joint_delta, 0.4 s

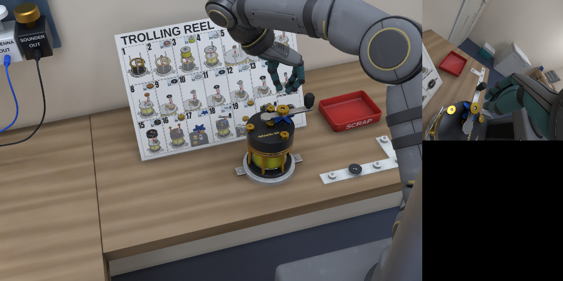R joints 10 45 51 71 -54 111 147, 492 64 1050, 0 0 -100, -35 -94 0, 4, tips 13 31 105, 20 47 106, 5 48 105. Torso joints 576. Base. Camera -220 350 1658, 70 -13 -70, -23 -97 -6

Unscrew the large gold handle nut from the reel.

R485493461518522469504499i500500500m500500500 B500500500
